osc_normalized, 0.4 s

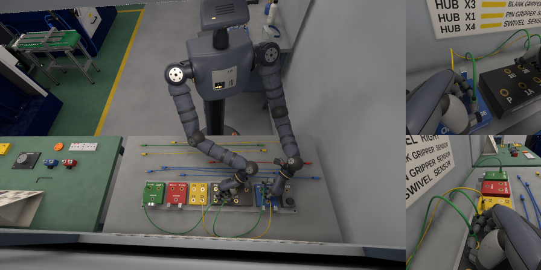R 617 -143 77, 61 -26 -75, -36 -93 3, 2, tips 19 34 106, 18 57 108, 7 45 63, -10 43 55, -22 42 51. L 610 59 64, -19 -58 -79, -93 36 -4, 1, tips 18 -35 107, 18 -58 109, 6 -45 63, -10 -43 56, -22 -42 51. Base. Camera 760 -217 1053, -49 5 -87, 24 97 -8

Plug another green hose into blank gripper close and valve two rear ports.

[-0.001, 0.002, 0.020, 0.000, 0.000, 0.000, 1.00, 0.004, 0.011, -0.011, 0.002, -0.005, -0.007, 0.000, 0.000, 0.000, 0.000, 0.000, 0.000, 0.000, 0.000, 0.000, 0.000, 0.000, 0.000, 0.000, 0.000, 0.000, 1.00, 0.000, 0.000, 0.000, 0.000, 0.000, 0.000, 0.000, 0.000, 0.000, 0.000, 0.000, 0.000, 0.000, 0.000, 0.000, 0.000, 0.000, 0.000]
